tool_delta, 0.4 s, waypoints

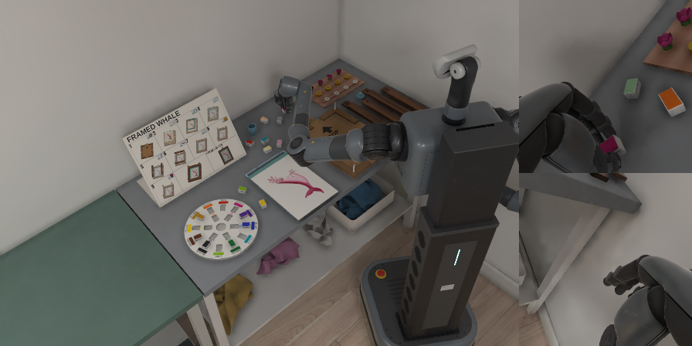R 626 1523 1423, -1 100 1, 28 -1 96, 96, tips 17 -13 122, 29 106 123, 6 107 125, -18 107 121. L -18 1411 1742, 0 100 0, 30 0 -95, 15, tips 17 -30 124, 25 -62 125, 6 -62 124, -13 -40 62. Base. Camera 2252, -7 72 69, 100 10 0

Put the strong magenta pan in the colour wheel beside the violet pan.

R500499500500500500500t500500500m500500500r500500500 L436576485499501488485t502483495i499508498m500507497r500500496 B500500500
